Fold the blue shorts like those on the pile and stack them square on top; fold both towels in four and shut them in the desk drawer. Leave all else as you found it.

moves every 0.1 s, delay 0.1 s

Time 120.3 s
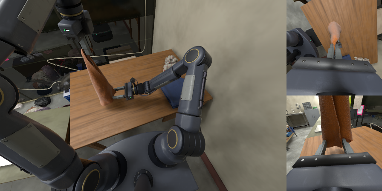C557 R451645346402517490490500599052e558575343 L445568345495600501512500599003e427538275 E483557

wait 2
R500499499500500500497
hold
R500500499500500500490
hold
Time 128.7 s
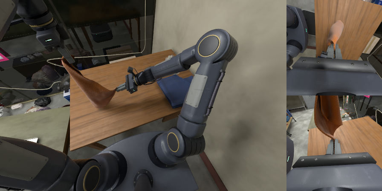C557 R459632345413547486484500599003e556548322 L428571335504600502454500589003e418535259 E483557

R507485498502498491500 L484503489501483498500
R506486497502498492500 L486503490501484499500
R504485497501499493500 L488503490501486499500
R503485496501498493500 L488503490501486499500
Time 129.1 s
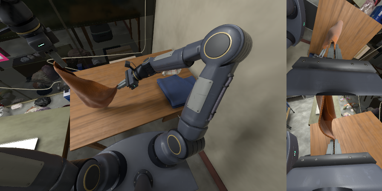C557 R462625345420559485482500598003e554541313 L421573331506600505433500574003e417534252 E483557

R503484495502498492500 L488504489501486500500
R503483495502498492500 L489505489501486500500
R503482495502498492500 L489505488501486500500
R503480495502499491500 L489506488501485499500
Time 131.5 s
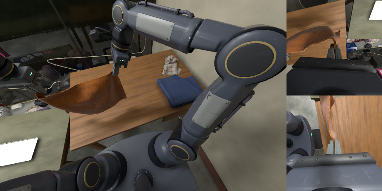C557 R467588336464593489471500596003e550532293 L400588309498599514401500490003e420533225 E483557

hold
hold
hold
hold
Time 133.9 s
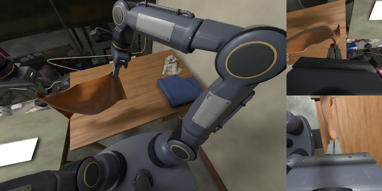C557 R468589336464593489471500596003e550532293 L400589309498599514401500490003e420533225 E483557

hold
hold
hold
hold
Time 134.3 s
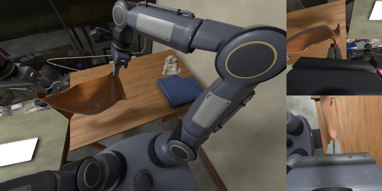C557 R468589336464593489471500596003e550532293 L400589309498599514401500490003e420533225 E483557

hold
hold
hold
hold
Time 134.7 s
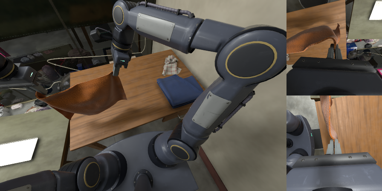C557 R468589336464593489471500596003e550532293 L400589309498599514401500490003e420533225 E483557

hold
R502501498 L502501498
R503504497 L502504497500501500500
R505508495 L503507494501502500500
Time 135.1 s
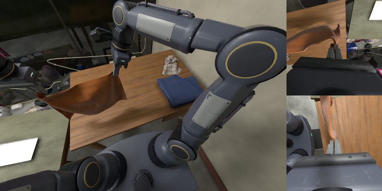C557 R468589335464593489471500596003e551532293 L400589309498599514401500490003e420533225 E483557

R506512492 L504511492501503500500
R507515491 L505515490500504500500
R507517490 L506518490500504500500
R508520490500499500500 L506520489500504500500
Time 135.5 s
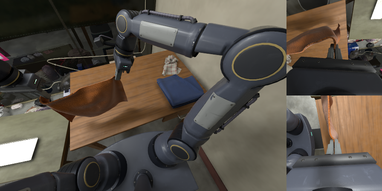C557 R470594333464593489471500596003e553531292 L402594307499599514400500494003e421533222 E483557

R508520490 L505521489500504500500
R508521491 L505521490500504500500
R508521493 L505521491500503500500
R507521495500499500500 L504520493500502500500
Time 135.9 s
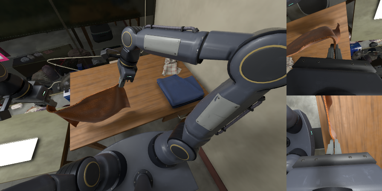C557 R473603329464593489470500595003e555531290 L404603303500599514400500501003e422534219 E483557

R505520497 L503520496500502500500
R503519501 L502519500
R501518505 L501518504
R500519509 L499518510499500500500
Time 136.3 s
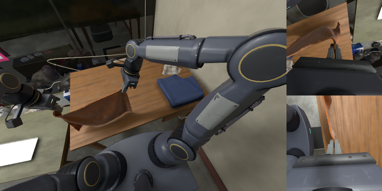C557 R475612328464593488469500595003e555532291 L405612301501599514400500503003e422533219 E483557

R498518514500499500500e485501512 L497518514
R496519518 L495519518
R495518519 L494518519499500500500
R495519522 L494519521
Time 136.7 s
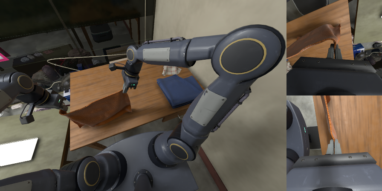C557 R474621334464593488468500595003e549533297 L403621307501599513400500503003e419533229 E483557

R494519523 L494519522
R494519522500499500500 L494519522499501501500
R495519521 L494519522
R495520522 L494520522499500500500
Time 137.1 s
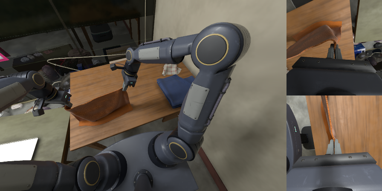C557 R471629344465593487468501595003e542536306 L400629317501599511400500503003e415534243 E483557

R494521522 L494521521
R493522523 L494522522499500500500
R493522524 L493522524499500501500
R494523525500499501500 L493522525499499501500
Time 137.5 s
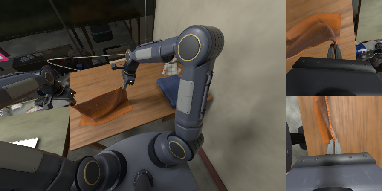C557 R468639354465593487467501594003e536542315 L397639326501600509400501503003e411538257 E483557

R493524526 L493523525499499500500
R493523525 L493522525499500500500
R493522524500500501500 L492522524499500500500
R493520523500500502500 L493521523499500500500
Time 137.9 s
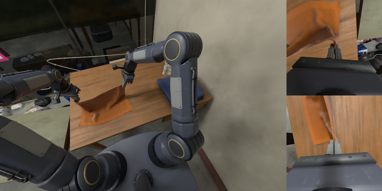C557 R465649365464592486466501594003e530551325 L394649338501600507400500503003e408545271 E483557

R494520523 L493520523499500501500
R494519521 L494518521499500501500
R495518519500499501500 L495517520499500500500
R496516517 L495516518498500500500
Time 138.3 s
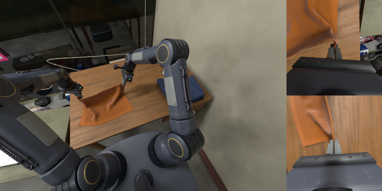C557 R461658375463592486466501594003e526561334 L391658348500600504400500502003e406553283 E483557

R496516516500500501500 L495515518
R496516515 L495515517499500500500
R497516515500500502500 L495515517498500500500
R496515515 L496515517
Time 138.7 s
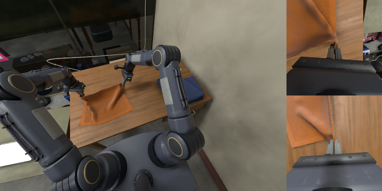C557 R459666383462591485465501594003e523570339 L388666356500600502400500502003e405562292 E483557

R496514514500499501500 L496514517499500501500
R497513513 L495513516498500501500
R498512512500500501500 L496512514
R498511510 L497510511499500500500
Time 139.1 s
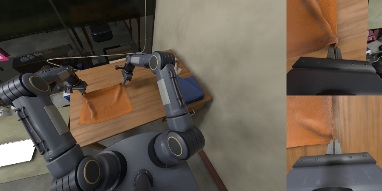C557 R458673389460590484464501593003e521580343 L386672363500600499400500502003e405572300 E483557

R498509508500500501500 L497507509499500500500
R499505505 L498505507
R500503503 L499504504
R500501501
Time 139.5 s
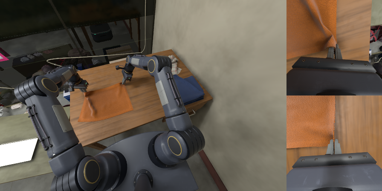C557 R457677393459590484465501593003e520586345 L384676368500600497400500502003e406579304 E483557

hold
L501499499
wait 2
L499499499
L498499499
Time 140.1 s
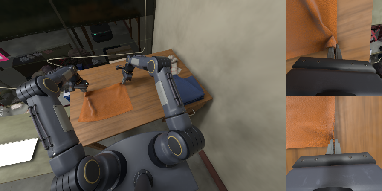C557 R456677393459590484465500594003e519587346 L384677368500600497400500502003e406580305 E483557

L496499498
L494499498
L493499498
L493499498
